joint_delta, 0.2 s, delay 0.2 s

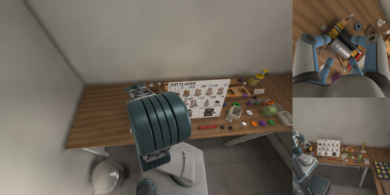R joints -84 56 -5 144 5 19 99, 378 292 147, 37 11 -92, 27 -96 0, 82, tips 0 -51 157, 49 0 157, 0 50 158, -50 0 158. Torso joints 586. Base. Head 10 55. Camera 11 176 767, 56 10 -82, 17 -98 0

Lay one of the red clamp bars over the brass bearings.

R498501491499501510500490t500510500i491500500m500491500r509500500
